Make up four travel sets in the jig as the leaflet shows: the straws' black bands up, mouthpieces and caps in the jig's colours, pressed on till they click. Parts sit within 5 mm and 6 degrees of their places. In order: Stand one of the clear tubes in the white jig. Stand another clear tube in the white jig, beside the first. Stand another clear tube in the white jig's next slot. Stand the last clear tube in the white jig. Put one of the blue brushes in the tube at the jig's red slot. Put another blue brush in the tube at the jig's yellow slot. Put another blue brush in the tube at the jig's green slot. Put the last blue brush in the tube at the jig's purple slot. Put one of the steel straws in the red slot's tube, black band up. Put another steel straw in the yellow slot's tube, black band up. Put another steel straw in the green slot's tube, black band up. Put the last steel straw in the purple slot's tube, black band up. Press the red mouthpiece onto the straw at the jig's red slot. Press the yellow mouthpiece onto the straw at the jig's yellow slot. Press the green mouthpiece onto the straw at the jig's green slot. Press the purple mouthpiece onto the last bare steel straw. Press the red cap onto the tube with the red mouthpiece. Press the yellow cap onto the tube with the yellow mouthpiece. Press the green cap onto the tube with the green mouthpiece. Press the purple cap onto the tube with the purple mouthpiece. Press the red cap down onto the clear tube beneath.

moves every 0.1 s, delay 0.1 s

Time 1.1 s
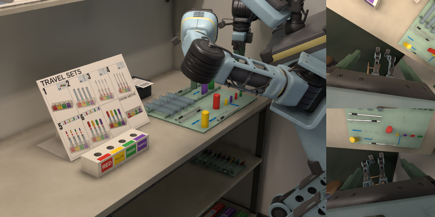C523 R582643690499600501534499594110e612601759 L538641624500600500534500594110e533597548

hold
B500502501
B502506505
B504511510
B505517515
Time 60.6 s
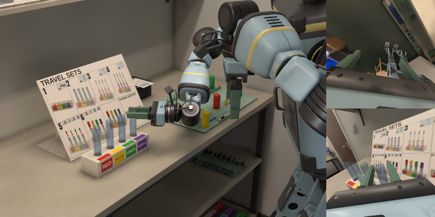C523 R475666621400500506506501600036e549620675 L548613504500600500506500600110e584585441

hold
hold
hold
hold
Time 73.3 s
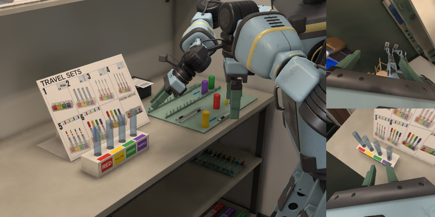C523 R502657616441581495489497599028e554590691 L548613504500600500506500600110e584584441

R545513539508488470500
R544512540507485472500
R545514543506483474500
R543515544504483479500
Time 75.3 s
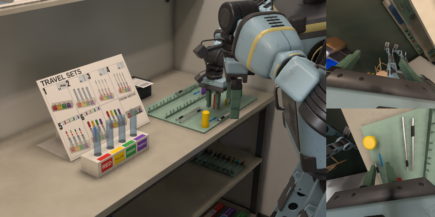C523 R556688680500600499422500562022e608597726 L548613504500600500506500600110e584585441

R494514492e484507496
R492519490e481511495
R492522490500501500500
R494521493
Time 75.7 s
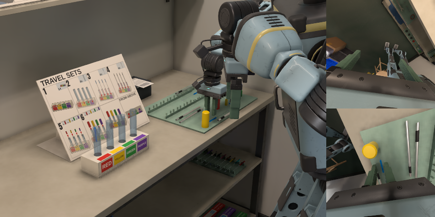C523 R553696676500600499422501563021e599601724 L548613504500600500506500600110e583585441

R497517497
R500513499
R500508500
hold
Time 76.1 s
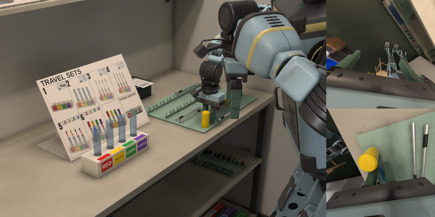C523 R552702676500600499422500563021e596603722 L548613504500600500506500600110e583585441

hold
R500501500500500500479
hold
R501501500
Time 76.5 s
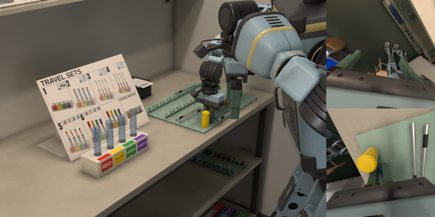C523 R552702676499600499422500563006e596603722 L548613504500600500506500600110e584585441

hold
hold
hold
R501493500500500500500
R500482501
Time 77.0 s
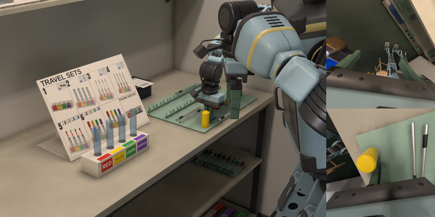C523 R552701676499600499422500563005e596603723 L548613504500600500506500600110e583585441

R496468505502500503500
R492458506503500505500
R481454499504502507500
R470457490506505509500
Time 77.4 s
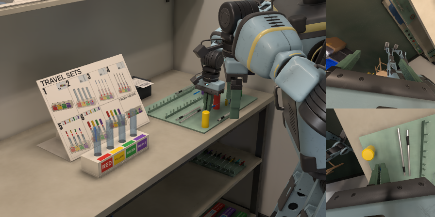C523 R548684677492600503423492564005e603599725 L548613504500600500506500600110e584585441

R462463480506510511500e469490491
R459468472505515513500e458490486
R458472467504519515500e453493482
R459475465502521516500e451496476
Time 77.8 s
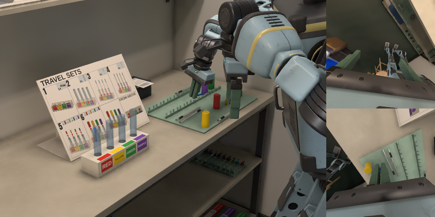C523 R531669666475596515442473577005e586595719 L548613504500600500506500600110e583585441

R459476464500523518500e452496472
R459477463499524519500
R460479462498524519500
R460479461496523520500
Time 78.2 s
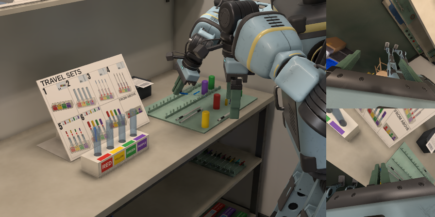C523 R513659649457586526482463591005e565594705 L548613504500600500506500600110e583585441

R460479460494523520500
R462480460493522520500e467502456
R462481460492520519500e471501456
R462480460491518517500e475502455
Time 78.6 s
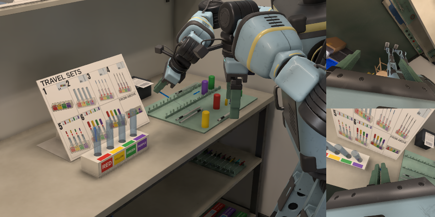C523 R495649631443574535523474594005e549595685 L548613504500600500506500600110e584584441

R464482460490517513500e479503456
R464480459489515511500e483500455
R466481460489512508500e486499456
R468481464491509506500
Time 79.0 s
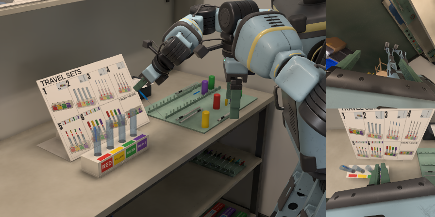C523 R480640613440571537548495588005e541596664 L548613504500600500506500600110e584584441

R476484474495505504500
R484488484498502502500
R492493493
hold
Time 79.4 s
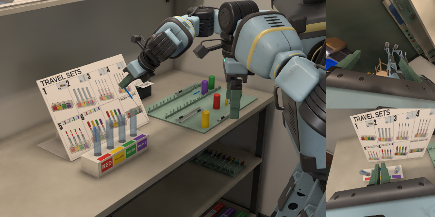C523 R472635605439570537553501585005e539595654 L548613504500600500506500600110e584584441

hold
hold
hold
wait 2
R498496499501500503500
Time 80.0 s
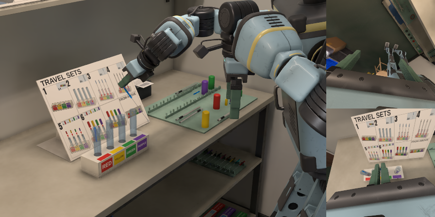C523 R472635605439570537552501585005e539594654 L548613504500600500506500600110e584584441

R496491498503500507500
R495487497506501511500
R494483497509501516500
R492479496512501522500e499492485
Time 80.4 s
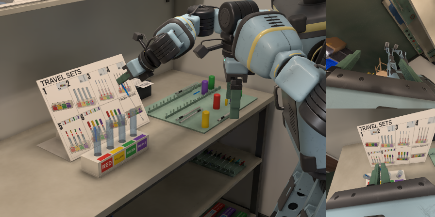C523 R470629604429556543553502585005e539593651 L548613504500600500506500600110e584584441

R490478495513501526500e499493480
R488481493513501526500e499499477
R487486491512501524500e499504474
R488494490510500519500
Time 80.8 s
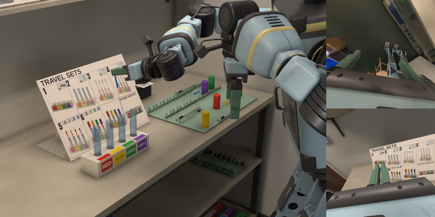C523 R465621601416516552553506585005e539592641 L548613504500600500506500600110e583585441

R491501492507500514500
R495508496504500508500
R499513499
R500514500
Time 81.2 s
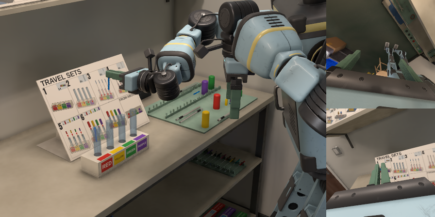C523 R462624599415501552552507585005e539597636 L548613504500600500506500600110e583585441

R500514500
R500516500
R500519500
R500527499e502514493
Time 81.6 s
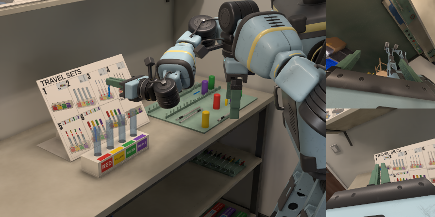C523 R462631599415501552552507585005e539602634 L548613504500600500506500600110e584585441

R501533499e503518491
R501536499e505522491
R500535499
R501535499
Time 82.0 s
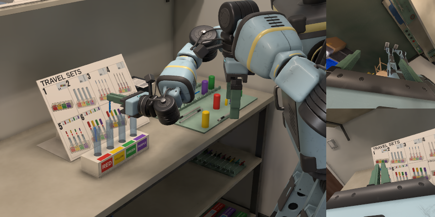C523 R462646599415501552552507585005e542611630 L548613504500600500506500600110e584585441

R501533500
R501526499
R500518499
R500513500
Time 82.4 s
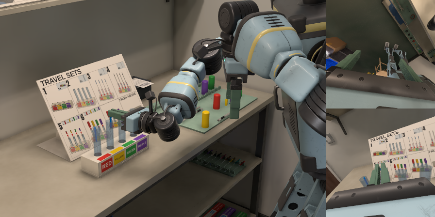C523 R462658599415501552552507585005e545620626 L548613504500600500506500600110e584585441

R500510500
R500506500
hold
hold
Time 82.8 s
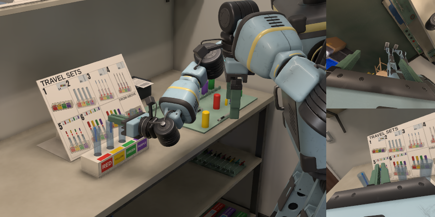C523 R462661598415501552552507585005e546622625 L548613504500600500506500600110e584585441

hold
hold
R500500500500500500510
R500500500500500500508
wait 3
